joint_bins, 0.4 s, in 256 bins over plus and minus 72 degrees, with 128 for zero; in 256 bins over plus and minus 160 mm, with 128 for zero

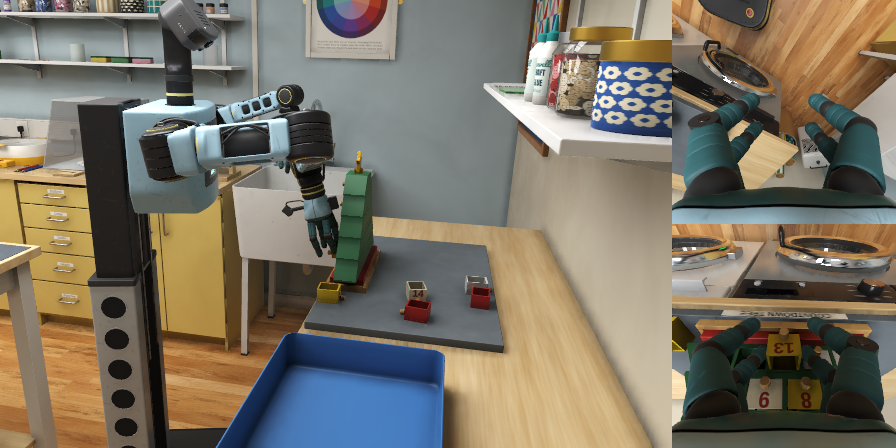R joints 100 13 -110 111 77 -76 24, 403 0 955, 27 -7 -96, 24 97 -1, 48, tips 18 -32 131, 19 32 131, -19 26 133, -19 -26 133. L joints 122 105 -103 131 96 -109 -45, 303 400 1081, -1 0 -100, -30 95 0, 50, tips 19 33 131, 19 -33 131, -19 -33 131, -19 33 131. Torso joints 742. Base. Camera 313 -1292 1417, 8 95 -30, 100 -8 2

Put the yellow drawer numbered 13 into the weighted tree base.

127 129 129 124 131 129 124 109 128 128 128 128 128 128 128 128 128 128 128 128 128 128 128 128 128 128 128 111 128 128 128 128 128 128 128 128 128 128 128 128 128 128 128 128
